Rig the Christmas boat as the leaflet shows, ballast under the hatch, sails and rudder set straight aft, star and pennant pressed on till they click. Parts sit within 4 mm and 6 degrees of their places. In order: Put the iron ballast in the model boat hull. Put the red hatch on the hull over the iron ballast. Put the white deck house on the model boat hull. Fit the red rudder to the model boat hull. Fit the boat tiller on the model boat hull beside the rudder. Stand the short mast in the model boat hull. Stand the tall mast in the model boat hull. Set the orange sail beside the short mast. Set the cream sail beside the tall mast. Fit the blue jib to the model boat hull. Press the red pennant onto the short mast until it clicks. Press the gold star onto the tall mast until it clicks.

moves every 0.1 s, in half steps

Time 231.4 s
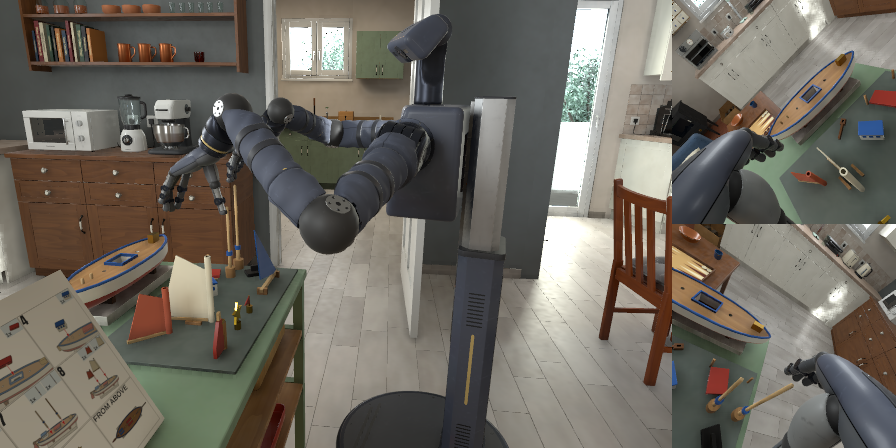C516 R436558580500600500406500535096t515488623i521606624m504606625r487607622l472604602e498529640 L427555486500600500594500465096t515512623i521394624m504394625r487393622l472396602e495547425

hold
R500494500 L500494500
R500482500e500482500 L500482500e500482500
R500464500e500464500 L500464500e500464500
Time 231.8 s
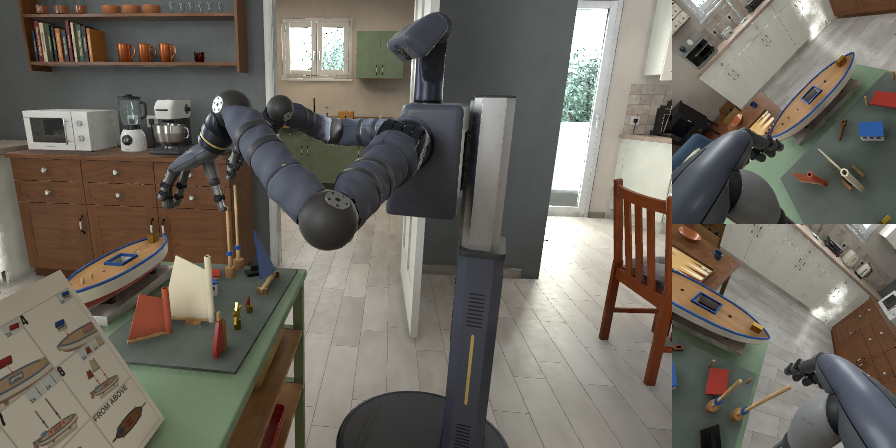C516 R436555580500600500406500535096t515488623i521606624m504606625r487607622l472604602e498528640 L426552486500600500594500465096t515512623i521394624m504394625r487393622l472396602e495545425

R501452502e500454500 L501450502e500452500
R503446500e500450500 L503444500e499448498
R500448500e500452500 L500450500e499450498
R500458500e500458500 L500460500e500458500
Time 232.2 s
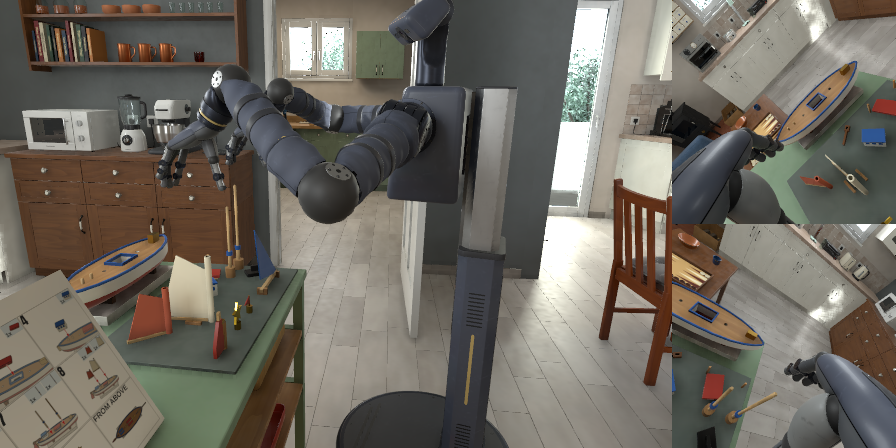C516 R436544580500600500406500535096t515488623i521606624m504606625r487607622l472604602e498517640 L427541486500600500594500465096t515512623i521394624m504394625r487393622l472396602e495534425

R500464500e500462500 L500464500e500464500
R500470500e500468500 L500470500e501470502
Re501480502 L501484502e503482503
hold
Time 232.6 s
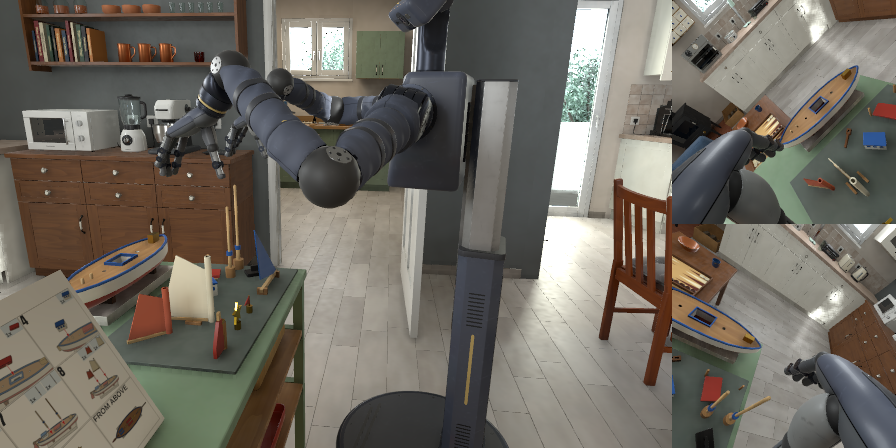C516 R436539580500600500406500535096t515488623i521606624m504606625r487607622l472604602e498510640 L427536486500600500594500465096t515512623i521394624m504394625r487393622l472396602e495528425

L500500500
hold
hold
hold
hold
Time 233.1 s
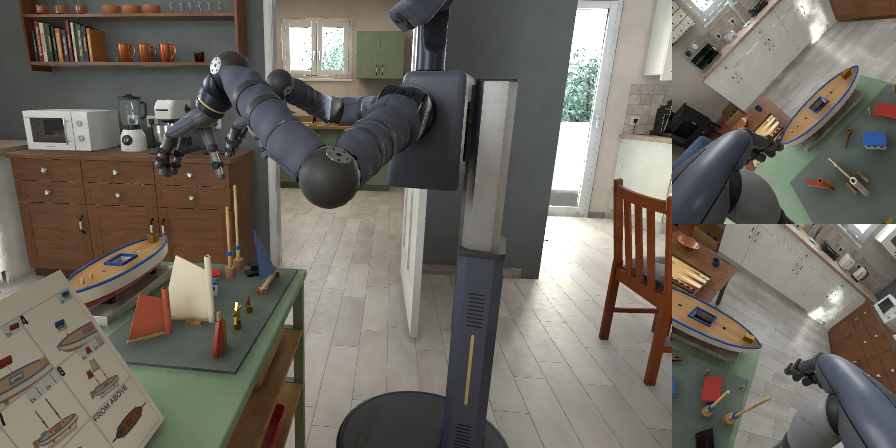C516 R436539580500600500406500535096t515488623i521606624m504606625r487607622l472604602e498511640 L427536486500600500594500465096t515512623i521394624m504394625r487393622l472396602e496528425

R505502496496500498500
R506506492492498496500
R510512487486498493500
R513514484482498491500e506512510
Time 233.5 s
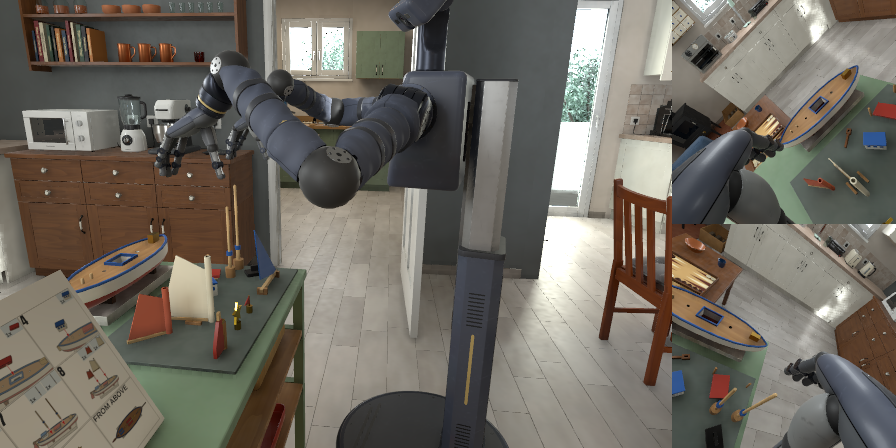C516 R437541578503600494406504534096t515488623i521606624m504606625r487607622l472604602e499512640 L427536486500600500594500465096t515512623i521394624m504394625r487393622l472396602e496528425

R519516479477498491500e508514512
R523516475471498488500e510520515
R527516470466498484500e510528512
R530516464462498483500e514532517
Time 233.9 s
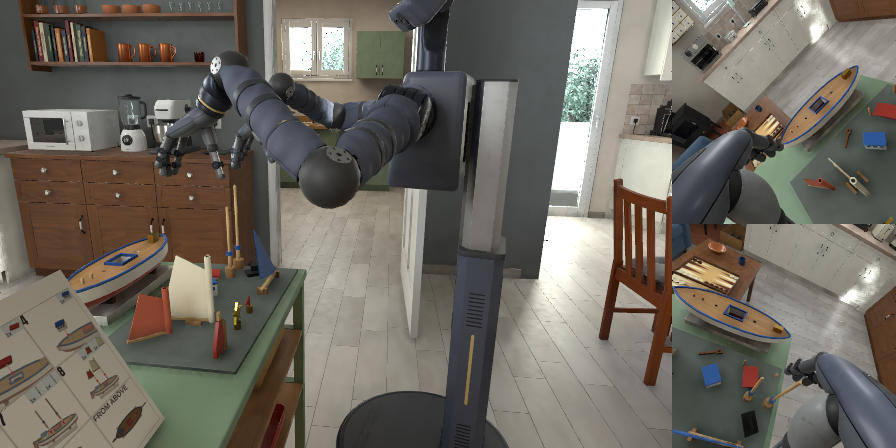C516 R442544572512596474407519530096t515488623i521606624m504606625r487607622l472604602e501517643 L427536486500600500594500465096t515512623i521394624m504394625r487393622l472396602e495528425

R536512462458498481500e516536515
R540506461453500479500e518536519
R543496458448502476500e522540520
R544488460443504473500e525544521
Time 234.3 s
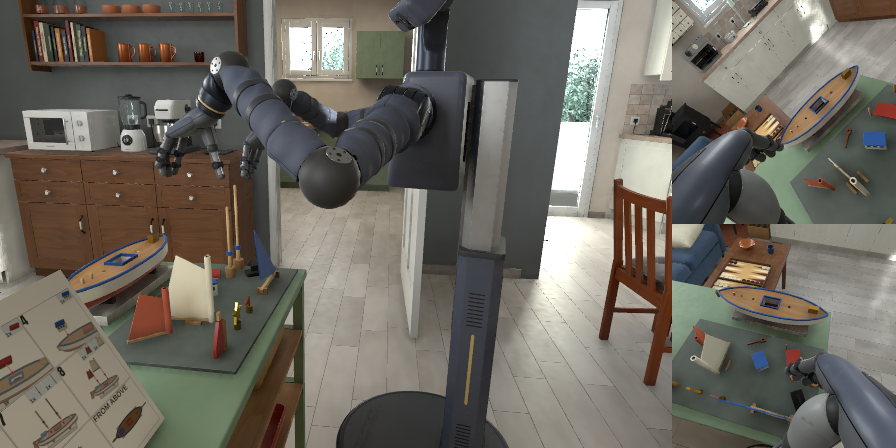C516 R451545562525579444411542519096t515488623i521606624m504606625r487607622l472604602e505525647 L427536486500600500594500465096t515512623i521394624m504394625r487393622l472396602e495528425

R547478463440506470500e529546522
R547466468437508467500e534550521
R543452474435510463500e537548521
R541442483432512460500e541548523
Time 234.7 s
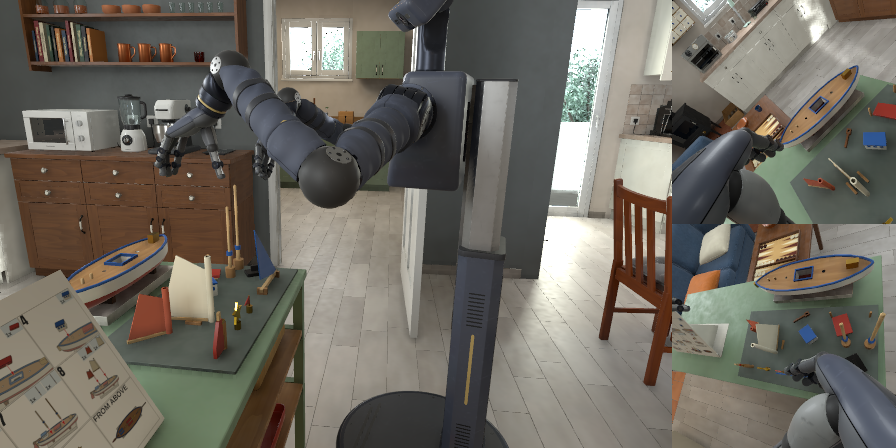C516 R461536553535538414425566499096t515488623i521606624m504606625r487607622l472604602e511534651 L427536486500600500594500465096t515512623i521394624m504394625r487393622l472396602e495528425

R536432496430514457500e546550524
R530424511427514454500e551548523
R522418526426516450500e557550520
R512416545425516446500e561550519
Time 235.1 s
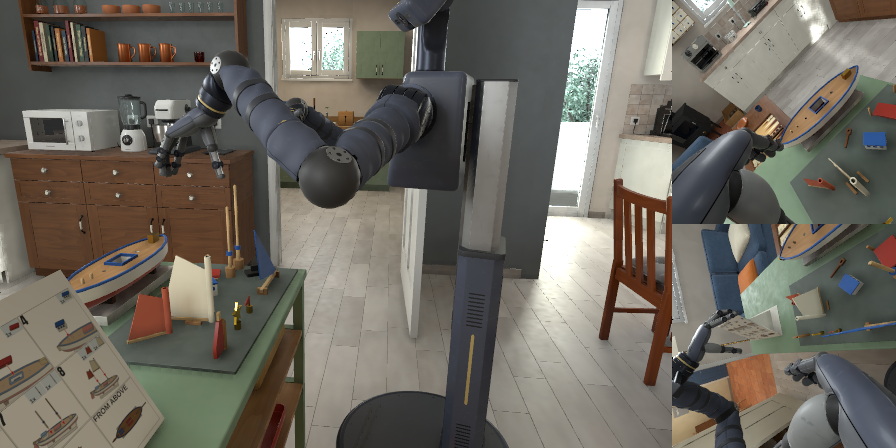C516 R467518554527478406448579467096t515488623i521606624m504606625r487607622l472604602e522545656 L427536486500600500594500465096t515512623i521394624m504394625r487393622l472396602e496528425

R503418563422516443500e564548519
R495424580423518440500e569544520
R487434595424516436500e572540517
R481446611423514434500e574536516
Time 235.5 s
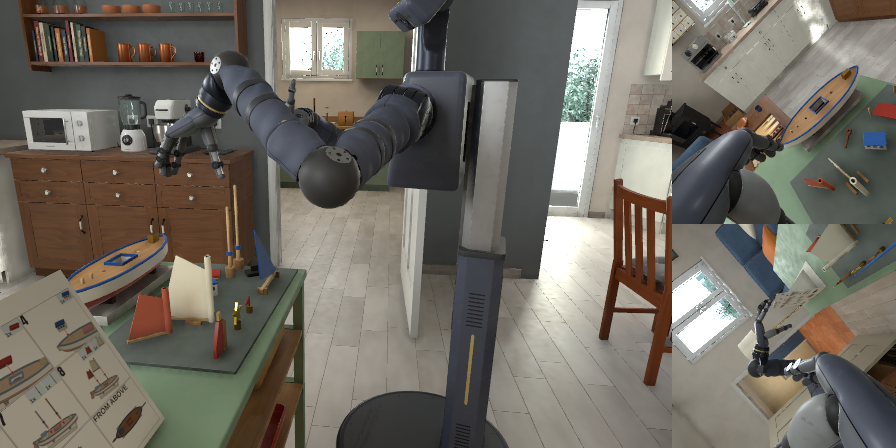C516 R465499571494426433475566429096t515488623i521606624m504606625r487607622l472604602e536553660 L427536486500600500594500465096t515512623i521394624m504394625r487393622l472396602e495528425

R476464620423514431500e578534515
R471484627424514428500e580528514
R474504630425512427500e583522511
R477526627425510427500e582516509
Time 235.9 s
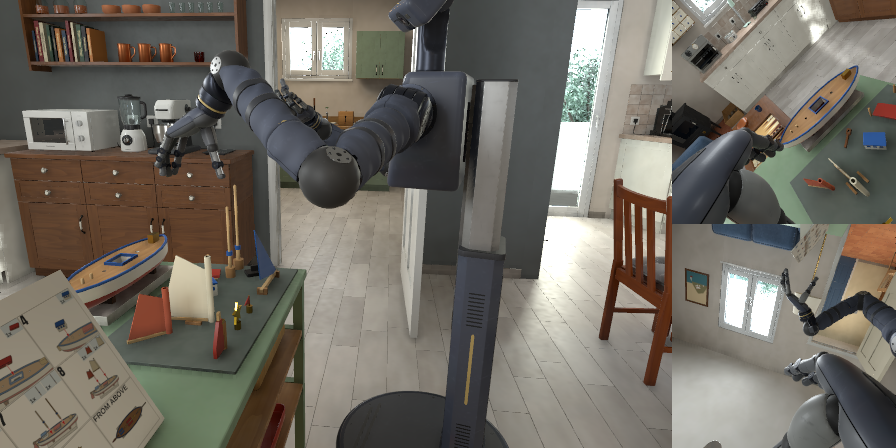C516 R458495600446418482491527404096t515488623i521606624m504606625r487607622l472604602e553558664 L427536486500600500594500465096t515512623i521394624m504394625r487393622l472396602e495528425

R482546621425508427500e582510509
R487566611425506424500
R496580598428506425500
R507592583430506423500
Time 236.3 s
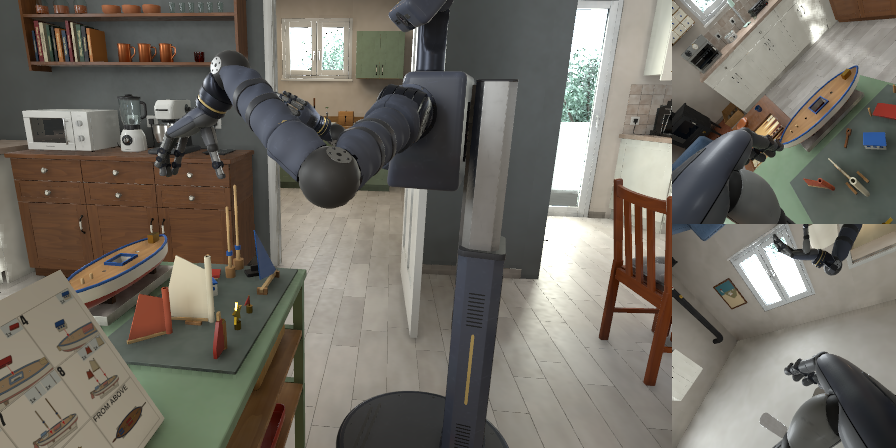C516 R454509625410460520488478403096t515488623i521606624m504606625r487607622l472604602e570559666 L427536486500600500594500465096t515512623i521394624m504394625r487393622l472396602e495528425

R519598575430506423500e576488506
R532594578429512426500e574490500
R540578584437518438500e566498491
R544554589449524452500e555506482
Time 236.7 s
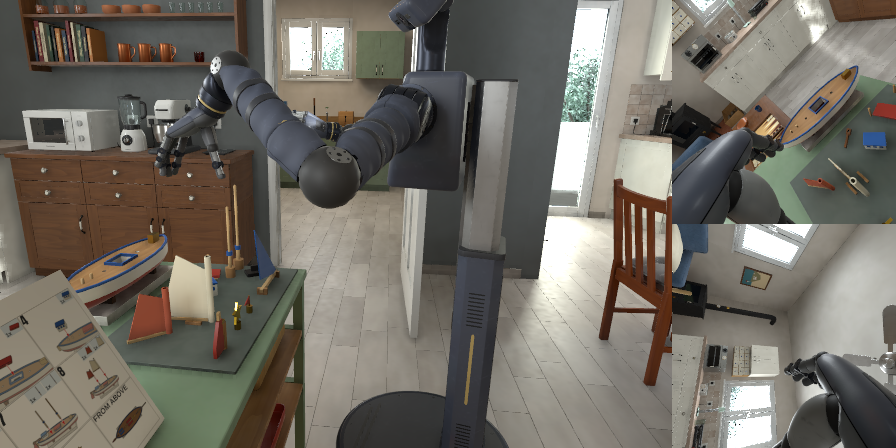C516 R460531643408524532460446426096t515488623i521606624m504606625r487607622l472604602e586556667 L427536486500600500594500465096t515512623i521394624m504394625r487393622l472396602e495528425

R548538590456526461500e549512477
R557532586460528466500e546512477
R564532579463528469500e546510477
R570530570464526470500e546506477
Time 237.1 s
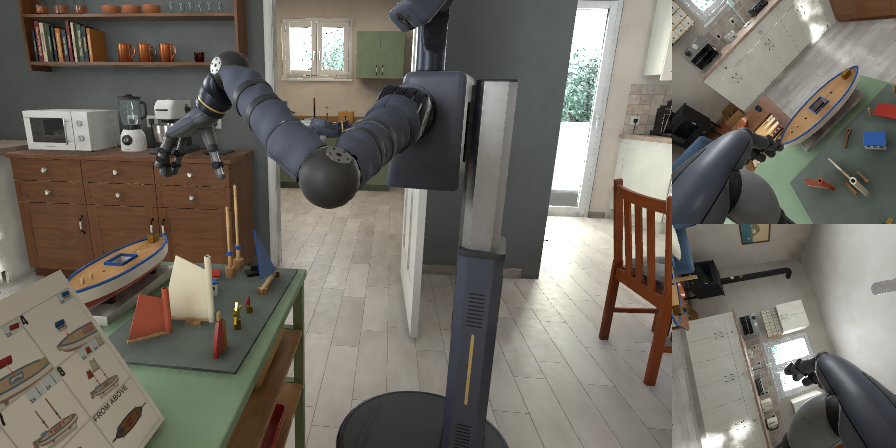C516 R472540661425557535434441453096t515488623i521606624m504606625r487607622l472604602e597557662 L427536486500600500594500465096t515512623i521394624m504394625r487393622l472396602e495528425

R576528562467524470500e546502477
R579524553468522472500e544498478
R583520545470522473500e543494479
R584518537471520472500
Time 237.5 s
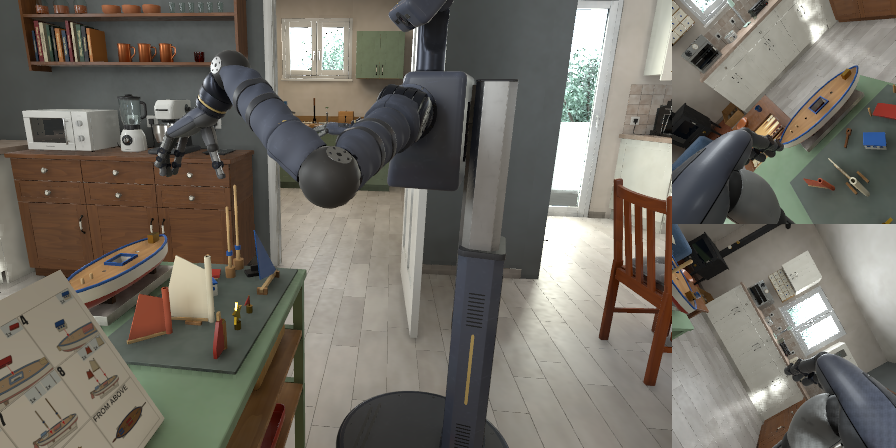C516 R490546672444578528417448479096t515488623i521606624m504606625r487607622l472604602e607557658 L427536486500600500594500465096t515512623i521394624m504394625r487393622l472396602e495528425

R583514529472520474500
R583510524475518477500e540488482
R581506518478518477500e541484483
R580504514479516478500e537482485 L500500500
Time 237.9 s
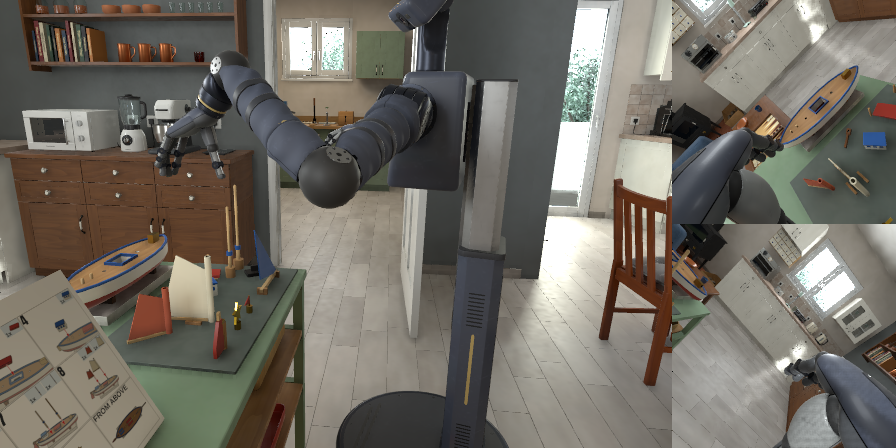C516 R509549676463591518407462499096t515488623i521606624m504606625r487607622l472604602e615554654 L427536486500600500594500465096t515512623i521394624m504394625r487393622l472396602e495528425

R576500509480516480500e535482486
R573498506483514480500e534480487
R570496506486514480500e529480488
R566496507487514482500e527480488
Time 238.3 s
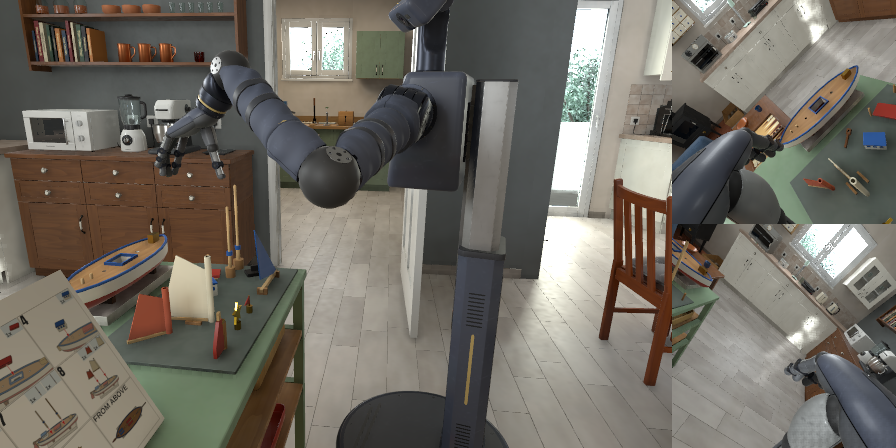C516 R525549677477597508404476513096t515488623i521606624m504606625r487607622l472604602e623550650 L427536486500600500594500465096t515512623i521394624m504394625r487393622l472396602e495528425

R562496508490514482500e525480489
R556494507491516484500e522482489
R552494506493514485500e521484490
R548494504494512487500e519484492
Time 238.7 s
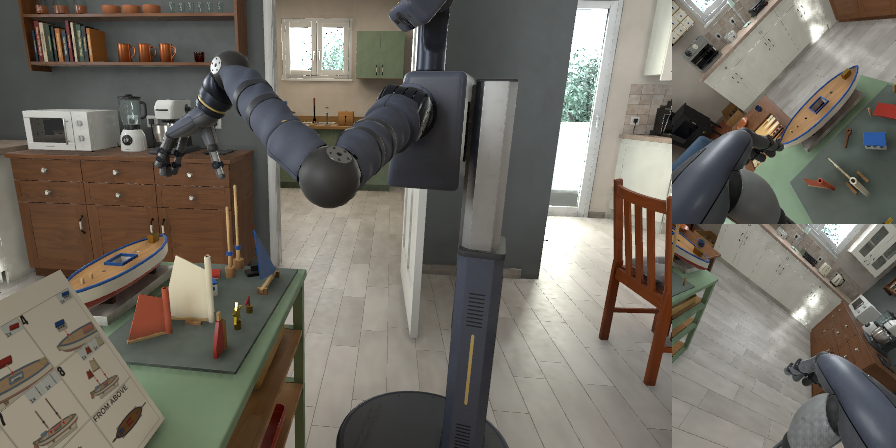C516 R538548677489599503404489525096t515488623i521606624m504606625r487607622l472604602e628547647 L427536486500600500594500465096t515512623i521394624m504394625r487393622l472396602e495528425

R542494503495512488500e516486491
R537494503497510490500e510486494
R531494503498508491500e509488495
R525496502498506491500e510490497
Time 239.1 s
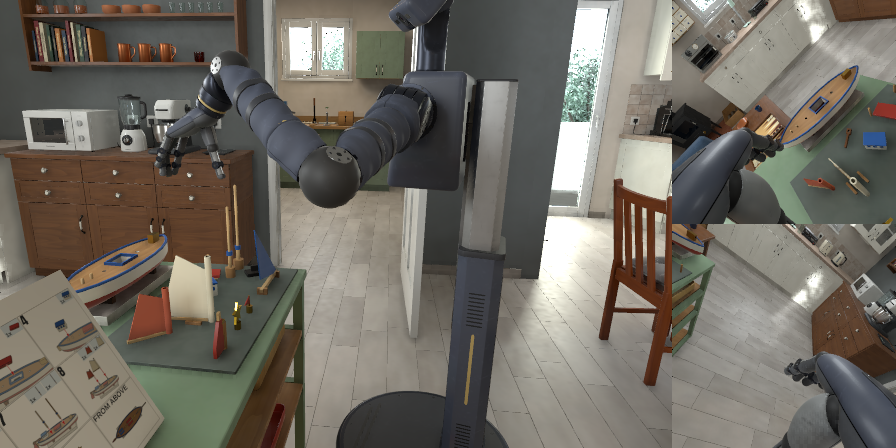C516 R546547678497600501405497532096t515488623i521606624m504606625r487607622l472604602e631544645 L427536486500600500594500465096t515512623i521394624m504394625r487393622l472396602e495528425

R517496501498506494500e507492499
R511498501e504494499
hold
hold
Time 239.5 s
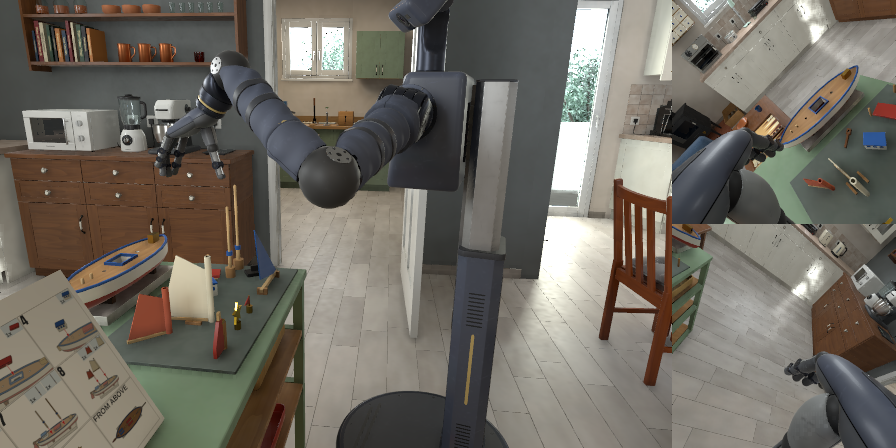C516 R549547678500600500406500535096t515488623i521606624m504606625r487607622l472604602e632543645 L427536486500600500594500465096t515512623i521394624m504394625r487393622l472396602e495528425

hold
R498524491500500497500t500506501i500494501m500493500r500493500l500495503e489524491
R494552481500500494500t500512501i500488501m500488500r500488500l500491505e491538477
R491582471499500493500t500512501i500487501m500488500r500488500l501491504e503534461
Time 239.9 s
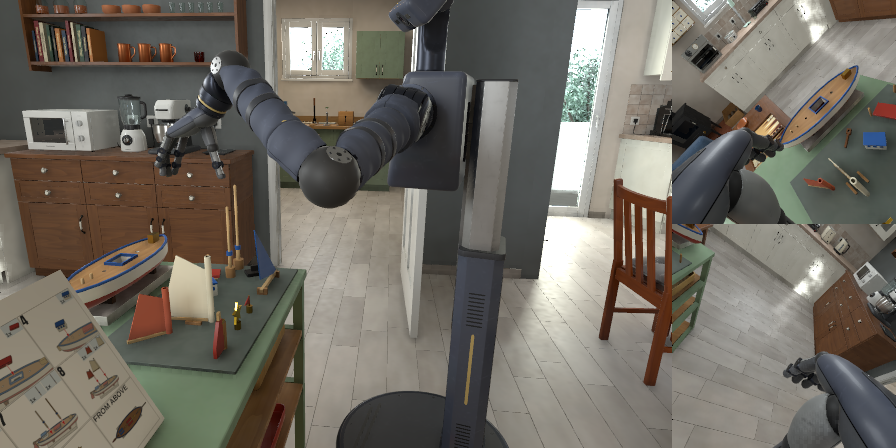C516 R549552676502600500406501535091t515494624i521599626m504600625r488600622l472600605e631548643 L427536486500600500594500465096t515512623i521394624m504394625r487393622l472396602e495528425

R489604462499500490500t500513500i500488500m500488500r500488500l501490504
R489616457499500490500t500512500i500489500m500488500r500488500l500492503
R491622455499500490500t500512500i500489500m500488500r500488500l500487502
R494626455500500487500t500512500i500489500m500488500r500488500l500486501
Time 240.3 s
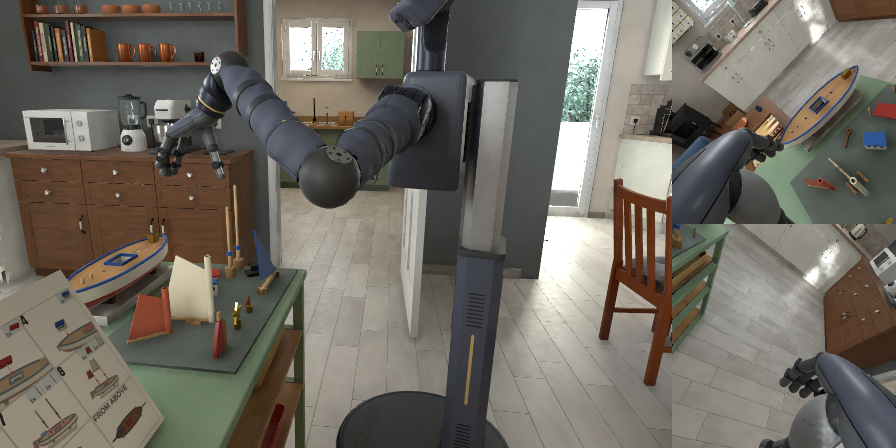C516 R547576667509600499407509535060t515509624i521584626m504584625r488584622l472587610e634553632 L427536486500600500594500465096t515512623i521394624m504394625r487393622l472396602e495528425

R497626456500500487500t500511500i500488500m500488500r500488500l500489500
R501626457499500490500t500510500i500489500m500489500r500489500l500491500
R505626459499500490500t500507500i500494500m500495500r500495500l500496500
R508626459500500487500t500502500i500497500m500496500r500497500l500497500
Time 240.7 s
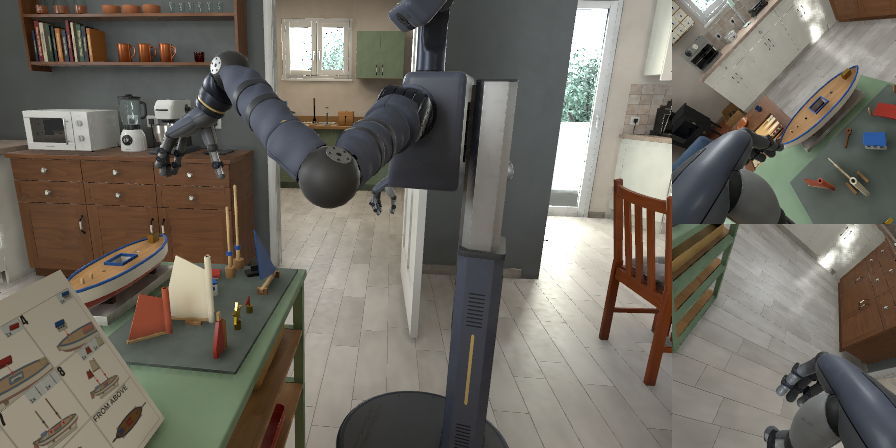C516 R547603658518598498408518535034t515522624i521570626m504571625r488571622l472573610e634558622 L427536486500600500594500465096t515512623i521394624m504394625r487393622l472396602e495528425

R512626461500500487500t500499500m500499500
R516626463500500487500t500505499i500496499m500497499
R520626465500500487500t500502500i500499500m500499500
R526626465500500487500t500506499i500497499m500498499
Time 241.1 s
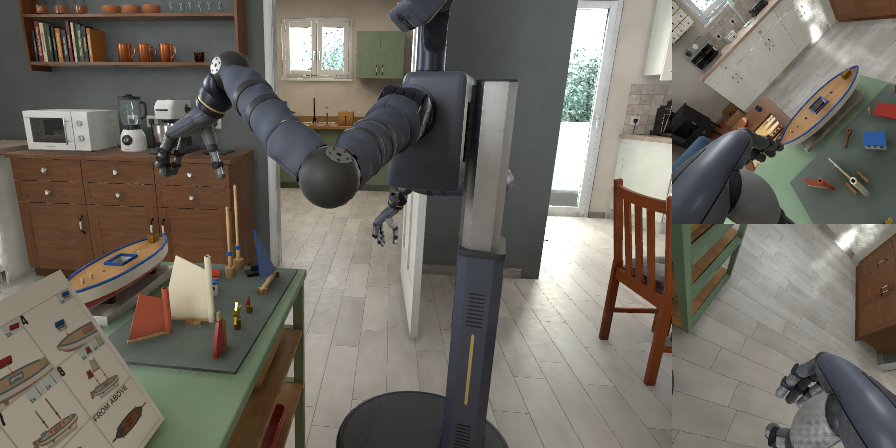C516 R551631650529596498410528535029t515525624i521568625m504569625r488570622l472573610e631564613 L427536486500600500594500465096t515512623i521394624m504394625r487393622l472396602e495528425

R530626467500500487500t500499500i500502500m500501500
R532624467498500486500
R535624470498500486500
R538624470500502487500e470526483
